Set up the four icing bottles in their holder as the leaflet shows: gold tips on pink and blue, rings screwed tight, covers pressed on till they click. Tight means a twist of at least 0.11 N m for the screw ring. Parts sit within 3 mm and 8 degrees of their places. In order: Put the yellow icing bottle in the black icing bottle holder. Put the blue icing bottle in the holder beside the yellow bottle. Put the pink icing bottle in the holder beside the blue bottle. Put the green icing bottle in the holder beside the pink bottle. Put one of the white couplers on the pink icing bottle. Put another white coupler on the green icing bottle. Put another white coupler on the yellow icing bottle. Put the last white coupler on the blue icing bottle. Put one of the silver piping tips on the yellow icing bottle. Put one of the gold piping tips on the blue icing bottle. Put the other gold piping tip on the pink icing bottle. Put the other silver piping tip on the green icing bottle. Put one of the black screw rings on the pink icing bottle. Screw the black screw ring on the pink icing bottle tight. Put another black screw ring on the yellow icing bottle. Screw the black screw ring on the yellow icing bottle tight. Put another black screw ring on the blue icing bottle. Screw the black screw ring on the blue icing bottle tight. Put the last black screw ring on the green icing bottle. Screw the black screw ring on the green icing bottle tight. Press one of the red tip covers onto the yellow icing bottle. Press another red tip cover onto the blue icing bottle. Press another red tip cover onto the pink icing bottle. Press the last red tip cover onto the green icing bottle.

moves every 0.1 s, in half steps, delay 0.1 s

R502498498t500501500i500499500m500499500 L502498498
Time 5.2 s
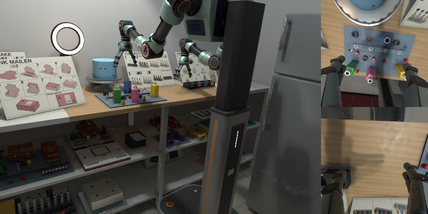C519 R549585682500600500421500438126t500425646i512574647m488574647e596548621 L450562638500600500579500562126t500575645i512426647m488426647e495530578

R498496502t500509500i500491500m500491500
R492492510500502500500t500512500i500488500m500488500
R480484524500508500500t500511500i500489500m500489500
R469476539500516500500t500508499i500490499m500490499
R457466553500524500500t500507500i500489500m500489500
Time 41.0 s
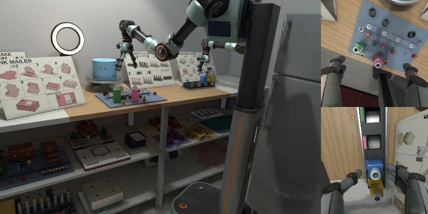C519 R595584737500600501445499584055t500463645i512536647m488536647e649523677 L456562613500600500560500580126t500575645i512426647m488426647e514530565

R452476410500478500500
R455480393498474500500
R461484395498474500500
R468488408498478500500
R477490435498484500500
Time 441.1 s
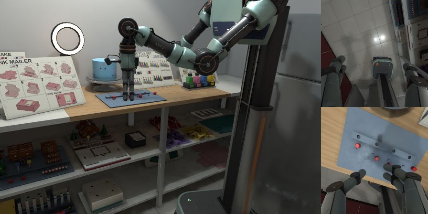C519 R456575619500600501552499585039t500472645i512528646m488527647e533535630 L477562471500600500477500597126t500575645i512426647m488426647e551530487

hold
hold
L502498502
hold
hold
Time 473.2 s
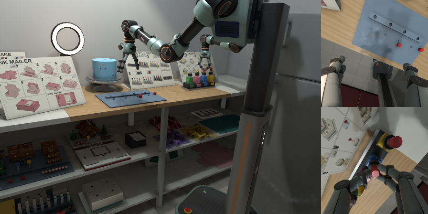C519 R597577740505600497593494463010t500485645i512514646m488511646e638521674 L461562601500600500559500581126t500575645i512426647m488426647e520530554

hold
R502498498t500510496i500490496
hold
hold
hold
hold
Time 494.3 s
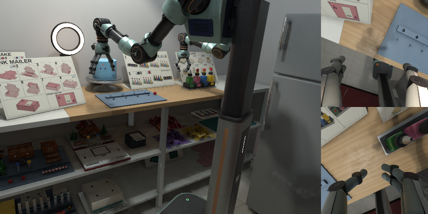C519 R547577698504600501599496514032t500475646i512523646m488524647e604529644 L428562578500600500559500581126t500575645i512426647m488426647e487530532

R415534419
R413536417
R413534419
R415536419498498500500
R415538419
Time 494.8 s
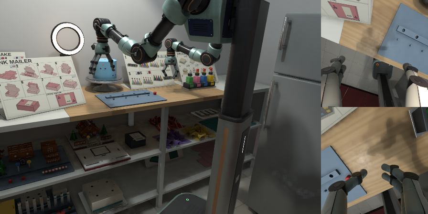C519 R523587676504600501599496514032t500475646i512524646m488524647e584541628 L428562578500600500559500581126t500575645i512426647m488426647e487530532

R418536422
R418536424
R435534439
R452534452
R474530472500500502500
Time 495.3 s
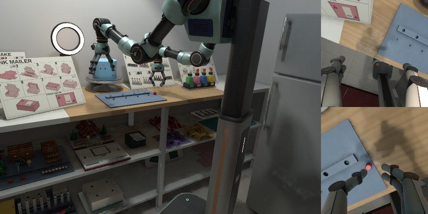C519 R502597658504600500599496515032t500475646i512524646m488524647e566542612 L428562578500600500559500581126t500575645i512426647m488426647e487530532

R489524486
R497514494
R502506498
R502500500
hold
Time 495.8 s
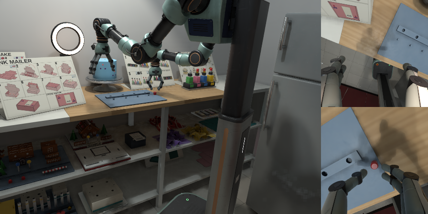C519 R500602655504600500599496515032t500475646i512524646m488524647e563542609 L428562578500600500559500581126t500575645i512426647m488426647e487530532

hold
R502498500
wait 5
R502500500
R502500502
hold
hold
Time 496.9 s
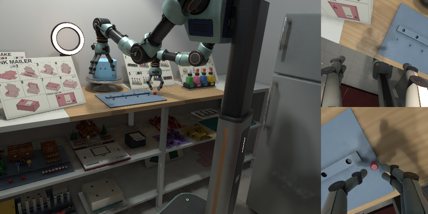C519 R500602655504600500599496515032t500475646i512524646m488524647e563542609 L428562578500600500559500581126t500575645i512426647m488426647e487530531

hold
R500510500
R500522502
R500528502
R500528502
R502520500
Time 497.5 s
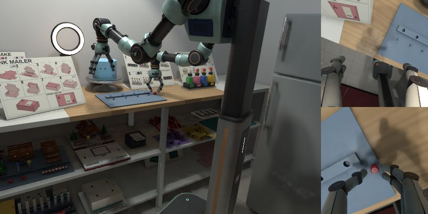C519 R499607656504600500599496515032t500475646i512524646m488524647e562541610 L428562578500600500559500581126t500575645i512426647m488426647e487530532

R502510498
R502502498
hold
hold
Rt500505500i500495500m500495500
hold
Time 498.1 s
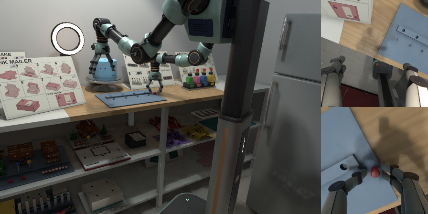C519 R499610656504600500599496515032t500475646i512524646m488524647e562541610 L428562578500600500559500581126t500575645i512426647m488426647e487530532

Rt500505500m500495500
Rt500505500i500495500m500495500
Rt500505500i500495500m500495500
Rt500505500m500495500
Rt500505500i500495500m500495500
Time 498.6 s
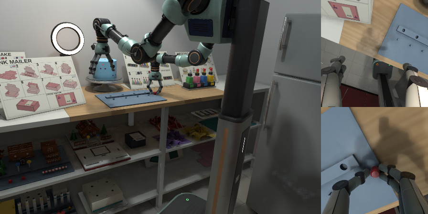C519 R499610656504600500599496515017t500482646i512517646m488517647e562541610 L428562578500600500559500581126t500575645i512426647m488426647e487530532

Rt500501500i500495500m500499500
R502486500t500502499i500499500m500498499
R504472501t500506497i500497498m500495497
R519456513t500512495i500494497m500491497
R536448528t500510496m500492497
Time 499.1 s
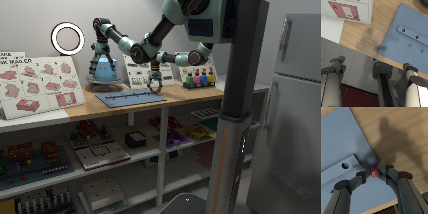C519 R499607656504600500599496515013t500484646i512514647m488515647e563541610 L428562578500600500559500581126t500575645i512426647m488426647e487530532

R559446550
R578446568t500511496i500492497m500491497
R588446577500500500500t500512496i500491497m500490497
R586446575t500512495m500490496
R588444577t500512495
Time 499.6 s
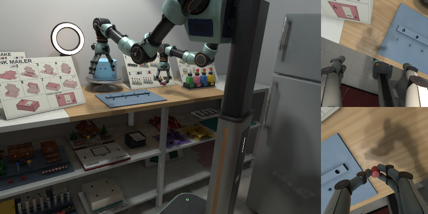C519 R515593670503600501599497515011t500486645i512514646m488514647e575542620 L428562578500600500559500581126t500575645i512426647m488426647e487530531

R586446575
R588446577
R588448575
R588450575
R591448578
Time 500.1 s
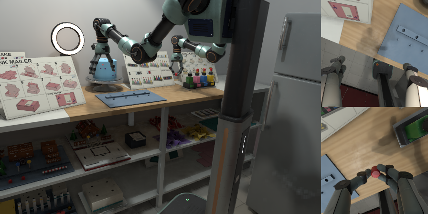C519 R539579692503600500599497515011t500486645i512514646m488514646e595535639 L428562578500600500559500581126t500575645i512426647m488426647e487530531

R588448577
R583450571500502500500
R573462559
R556476546
R534496528
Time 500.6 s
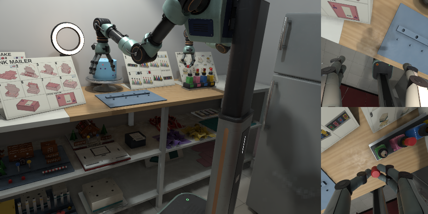C519 R561567712503600500599497514011t500486645i512514646m488514646e611520652 L428562578500600500559500581126t500575645i512426647m488426647e487530531

R519508515
R509510502
R504504499
R501500496
R501498496
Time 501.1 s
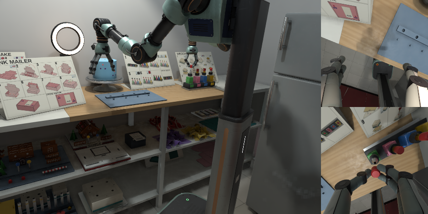C519 R566569717503600500599497514011t500486645i512514646m488514646e612518653 L428562578500600500559500581126t500575645i512426647m488426647e487530531

hold
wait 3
R501498496i500490496m500490497
hold
hold
hold
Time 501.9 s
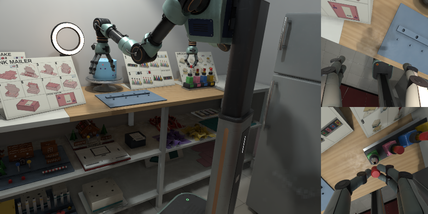C519 R566569716503600500599497514011t500486645i512514646m488514647e612518653 L428562578500600500559500581126t500575645i512426647m488426647e487530531

hold
hold
R499496496
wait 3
R502498498
R500500500
R499502504500500498500
R499504506
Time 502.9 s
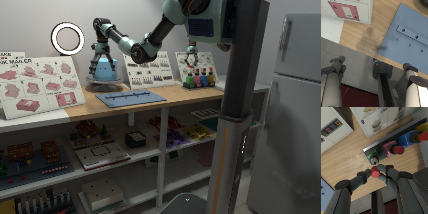C519 R566569717503600500599497514011t500486645i512514646m488514647e612518653 L428562578500600500559500581126t500575645i512426647m488426647e487530531

R499506504
R501506504500500498500
R500506502
R500506500
R500506500
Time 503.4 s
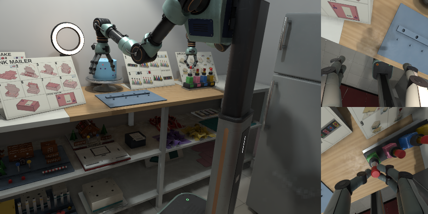C519 R566572719505600499599495514011t500486645i512514646m488514647e607519653 L428562578500600500559500581126t500575645i512426647m488426647e487530531

R502508498
R502508498
R501508496
R501508496
R501508496
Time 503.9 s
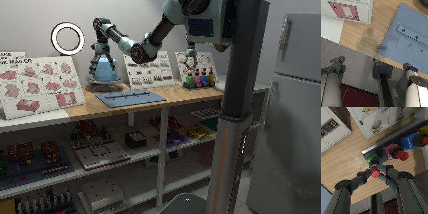C519 R566574719505600499599495514011t500486645i512514646m488514647e606519653 L428562578500600500559500581126t500575645i512426647m488426647e487530531

R502508498
R502508498
R499506496
R499506496
hold
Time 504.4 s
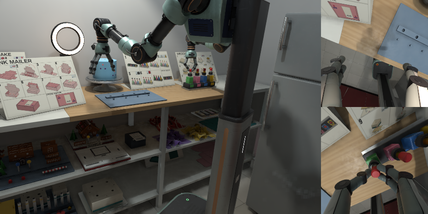C519 R566577719505600499599495514011t500486645i512513646m488514647e606520652 L428562578500600500559500581126t500575645i512426647m488426647e487530531

hold
hold
Rt500506498i500495498m500495498
R501502496500498500500t500499500i500499500m500499500
Rt500498500i500501500m500501500
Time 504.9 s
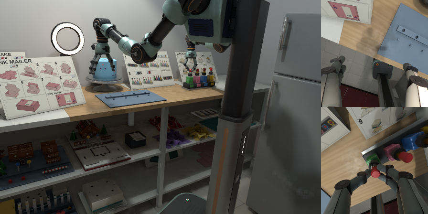C519 R566577719505600500599495514012t500486645i512514646m488515647e606520652 L428562578500600500559500581126t500575645i512426647m488426647e487530532

R501500496t500497500i500503500m500503500
R501488496t500497500i500504500m500504500
R501472496500502500500t500492500i500509500m500509500
R503448493t500485500i500516500m500515500
R508432486t500480500i500520500m500519500
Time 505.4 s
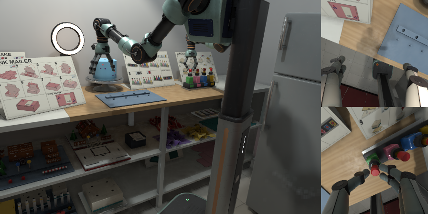C519 R566574719505600499599495514025t500479646i512520646m488521647e607520652 L428562578500600500559500581126t500575645i512426647m488426647e487530532

R519430474501500504500t500485500
R527438462501500506500
R529442460499500506500
R525446462499500506500
R517460472
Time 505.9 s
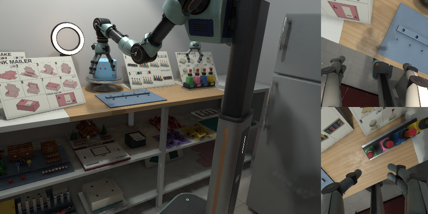C519 R571557712502600500599498514059t500461646i512538646m488537647e623511654 L428562578500600500559500581126t500575645i512426647m488426647e487530531

R509476482498500502500
R504486489
R503492493
hold
R503496495
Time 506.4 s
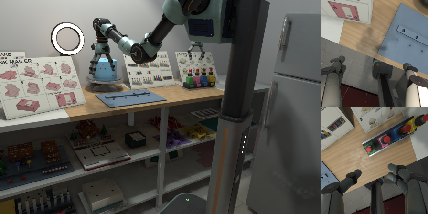C519 R572553709500600500599500514059t500461646i512538646m488538647e631501655 L428562578500600500559500581126t500575645i512426647m488426647e487530531

hold
hold
hold
hold
hold
